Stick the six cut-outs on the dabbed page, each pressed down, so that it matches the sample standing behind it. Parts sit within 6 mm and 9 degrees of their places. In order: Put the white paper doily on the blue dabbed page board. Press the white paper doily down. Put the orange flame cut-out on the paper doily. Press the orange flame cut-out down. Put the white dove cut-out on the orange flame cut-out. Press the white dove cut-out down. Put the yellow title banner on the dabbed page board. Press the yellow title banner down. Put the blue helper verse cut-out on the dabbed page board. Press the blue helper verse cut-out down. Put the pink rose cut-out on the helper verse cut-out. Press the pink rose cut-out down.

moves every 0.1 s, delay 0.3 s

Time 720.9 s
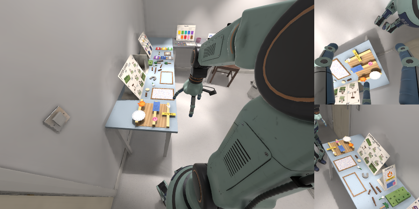C548 R542606349500600500413500451142t500418647i571541647m429541647e539507270

hold
B500499501
B499497505
B499493510
B498489515
B497486519
B497483524
B497479528
B496476533
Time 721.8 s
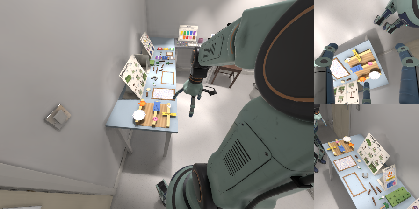C548 R542606349500600500413500451142t500418647i571541647m429541647e540506270

B495474536
B495472540
B495469543
B495467546
B495465549
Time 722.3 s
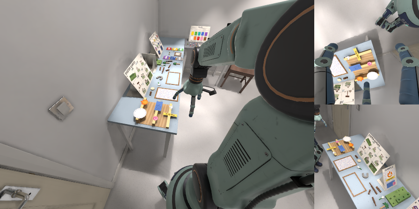C548 R542606349500600500413500451142t500418647i571541647m429541647e541507271

B495463551
B494462553
B494461554
B494461554
B494460555
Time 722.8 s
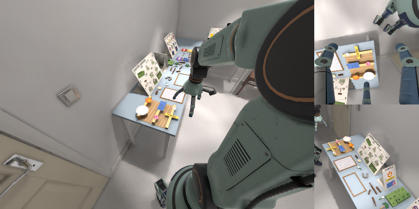C548 R542606349500600500413500451142t500418647i571541647m429541647e539506271

B494461555
B495461554
B495462553
B494463552
B494464550
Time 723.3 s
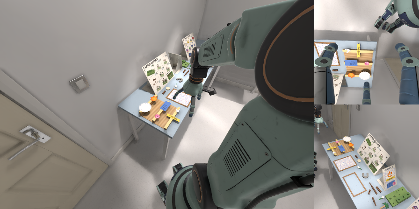C548 R542606349500600500413500451142t500418647i571541647m429541647e539507270

B495465548
B495468545
B495470542
B495472539
B496475535
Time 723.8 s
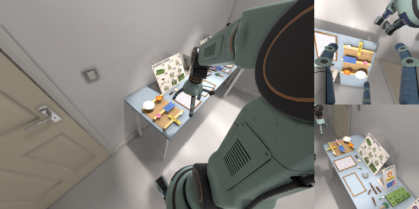C548 R542606349500600500413500451142t500418647i571541647m429541647e539507271

B497478531
B497481527
B497484522
B497487518
B498490514
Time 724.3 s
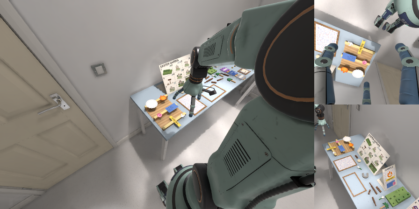C548 R542606349500600500413500451142t500418647i571541647m429541647e539507270

B499494509
hold
B500498500
B500495500
B500491500
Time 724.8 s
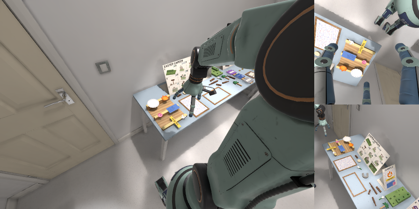C548 R542606349500600500413500451142t500418647i571541647m429541647e539507270

B500488500
B501484500
B501481500
B501478500
B500475500
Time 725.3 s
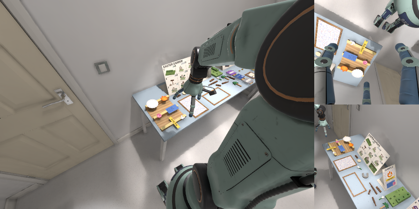C548 R542606349500600500413500451142t500418647i571541647m429541647e539507270

B501472501
B501470501
B501467500
B501465500
B501464500
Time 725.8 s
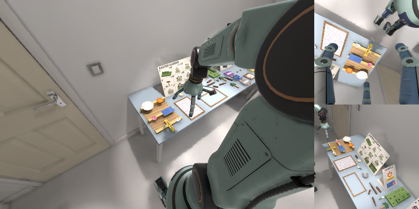C548 R542606349500600500413500451142t500418647i571541647m429541647e541507271

B501463501
B501462501
B502462500
B502461500
B501461500
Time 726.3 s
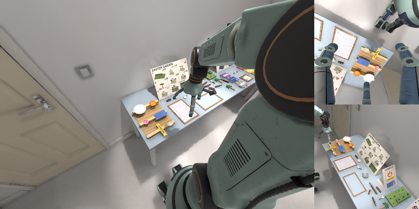C548 R542606349500600500413500451142t500418647i571541647m429541647e539507270

B501462500
B501462500
B501463501
B501465501
B501468500
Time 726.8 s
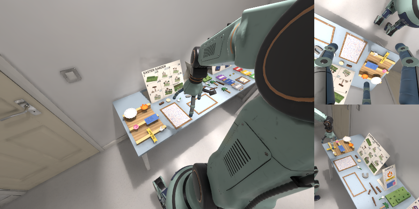C548 R542606349500600500413500451142t500418647i571541647m429541647e539507270

B501470500
B501472500
B501474500
B501477500
B501481501
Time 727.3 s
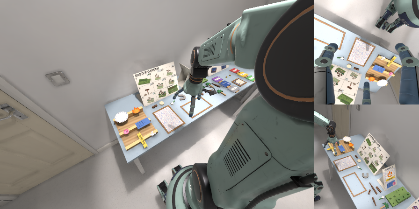C548 R542606349500600500413500451142t500418647i571541647m429541647e541507271

B501484501
B500488500
B500491500
B500494500
hold
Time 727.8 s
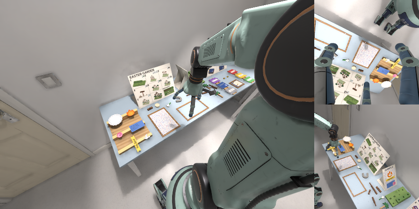C548 R542606349500600500413500451142t500418647i571541647m429541647e539507270

hold
hold
R505499510502499500500t500505500i496498500m504498500
R512498522503497500500
R519497535505496499500t500504500i496498500m504498500
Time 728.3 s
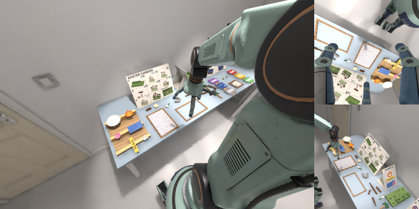C548 R542606349500600500413500451142t500418647i571541647m429541647e539507270

R523497544507495499500t500501501i498499501m502499501
R525496547507494499500t500505501i493496502m507496502
R526496548508494499500t500500501i499499500m501499500
R526496549508495499500t500503501i495497501m505497501
R526496549508495498500t500498499i503502499m497502499
